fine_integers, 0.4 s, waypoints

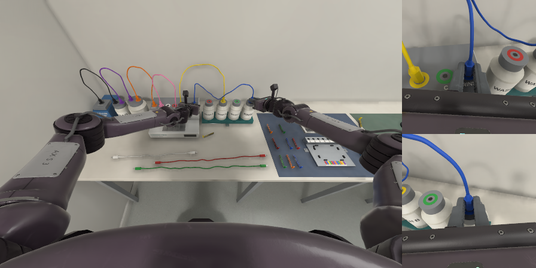R 777 -305 171, 85 31 -42, 34 -94 0, 14. L 768 40 145, 87 -23 -43, -26 -97 0, 14. Base. Head 0 52. Camera 135 -2 673, 61 0 -79, 0 -100 0
77736,-30539,17137,-24644,-4325,-15699,1423,76798,3975,14515,25183,-3260,15970,1435,0,0,0,0,9073

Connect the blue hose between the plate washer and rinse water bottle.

77643,-30528,17325,-24643,-4318,-15703,2623,76799,4065,14730,25177,-3251,15998,2635,5,2,-1,4,9073
